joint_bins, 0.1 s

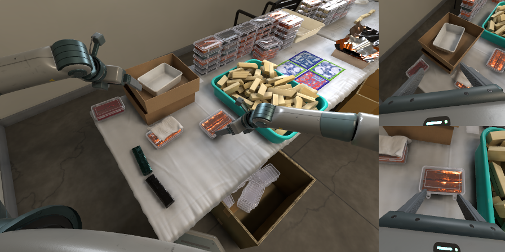R joints 71 31 -104 96 -127 41 33, 658 -44 50, 35 40 -85, 74 -67 -1, 99. L joints 66 71 -69 130 -129 77 64, 593 381 282, 59 4 -81, 7 -100 0, 119. Torso joints 776. Base. Head 13 53. Camera 128 18 733, 59 13 -80, 22 -98 0

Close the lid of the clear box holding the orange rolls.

128 128 128 128 127 129 129 237 128 128 128 128 128 128 128 236 128 128 128 128 128 128
